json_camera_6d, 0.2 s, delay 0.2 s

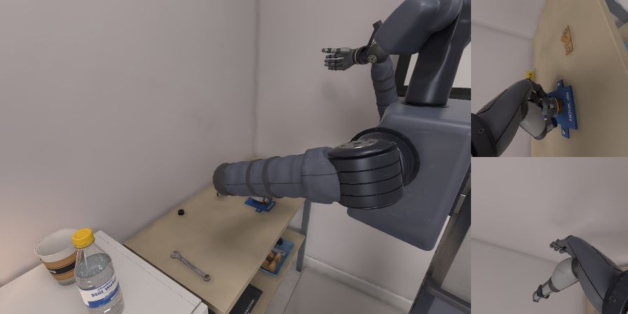R 394 -444 999, -87 -25 44, 47 -10 88, 96, tips 15 -12 123, 21 106 124, 4 106 125, -13 107 122, -28 104 102. L 118 187 1018, -54 75 38, -5 42 -90, 2, tips 18 -34 106, 18 -58 108, 7 -43 69, -10 -40 62, -21 -40 56. Base. Camera 603, -1 -92 -39
{"right": {"position": [0.394, -0.444, 0.999], "rotation": [0.174, -0.965, -0.199, 0.469, -0.097, 0.878], "gripper": 0.096, "thumb": [0.015, -0.012, 0.123], "index": [0.021, 0.106, 0.124], "middle": [0.004, 0.106, 0.125], "ring": [-0.013, 0.107, 0.122], "little": [-0.028, 0.104, 0.102]}, "left": {"position": [0.118, 0.187, 1.018], "rotation": [0.840, 0.509, 0.188, -0.053, 0.423, -0.905], "gripper": 0.002, "thumb": [0.018, -0.034, 0.106], "index": [0.018, -0.058, 0.108], "middle": [0.007, -0.043, 0.069], "ring": [-0.010, -0.040, 0.062], "little": [-0.021, -0.040, 0.056]}, "base": [0.000, 0.000, 0.000]}

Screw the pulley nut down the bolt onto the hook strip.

{"right": {"position": [0.395, -0.444, 0.999], "rotation": [0.174, -0.965, -0.198, 0.469, -0.096, 0.878], "gripper": 0.096, "thumb": [0.015, -0.012, 0.123], "index": [0.021, 0.106, 0.124], "middle": [0.004, 0.106, 0.125], "ring": [-0.013, 0.107, 0.122], "little": [-0.028, 0.104, 0.102]}, "left": {"position": [0.123, 0.185, 1.024], "rotation": [0.595, 0.729, -0.338, -0.728, 0.310, -0.612], "gripper": 0.000, "thumb": [0.018, -0.037, 0.104], "index": [0.019, -0.054, 0.106], "middle": [0.007, -0.044, 0.065], "ring": [-0.010, -0.041, 0.058], "little": [-0.021, -0.041, 0.052]}, "base": [0.000, 0.000, 0.000]}
